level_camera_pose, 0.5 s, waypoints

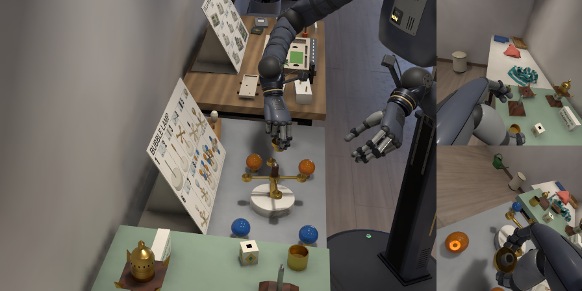R 204 931 1469, -3 100 -4, 24 -3 -97, 40, tips 16 19 124, 24 74 125, 7 74 125, -10 42 56, -22 42 51. L 326 713 1110, -77 63 -7, -6 4 100, 64, tips 15 -7 125, 24 -86 125, 6 -86 125, -10 -40 66, -21 -39 60. Camera 1864, 1 54 84, 100 -2 0
R551733617497600496524497403040t500500500i500500500m500500500r500500500l500500500 L581678528423563493494504600064t500500500i500500500m500500500r500500500l500500500

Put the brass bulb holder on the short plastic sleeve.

R547718596492599491490490401025t502522495i498489498m500489497r500502500 L581678527423563493494504600064
